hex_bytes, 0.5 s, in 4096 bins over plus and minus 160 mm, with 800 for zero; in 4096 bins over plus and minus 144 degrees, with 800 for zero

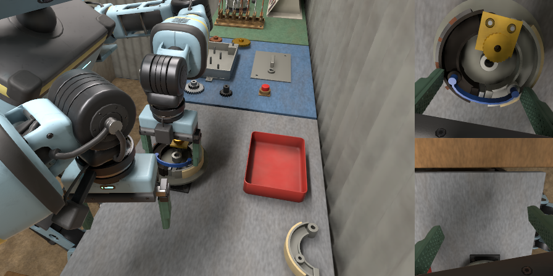R -121 392 257, 0 100 0, -100 0 -1, 110. L -75 470 476, 0 100 0, 98 0 -21, 100. Base. Camera 548, 1 66 75, 100 -1 0

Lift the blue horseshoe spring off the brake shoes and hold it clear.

800800800800800800000800800800800800807451800800800
